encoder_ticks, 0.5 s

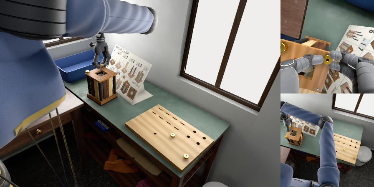R joints 75 -2 -92 71 -84 -14 158, 744 229 962, -1 0 -100, 100 8 -1, 13, tips 0 -21 159, 15 14 159, -15 15 161. Torso joints 911. Camera -178 -670 1611, 70 44 -56, 56 -83 5
2902,2021,1007,2855,1089,1891,3846,13,0,-21,159,15,14,159,-15,15,161,911

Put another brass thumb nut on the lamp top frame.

2921,2020,981,2861,1106,1917,3832,12,0,-21,159,15,15,160,-15,15,160,912
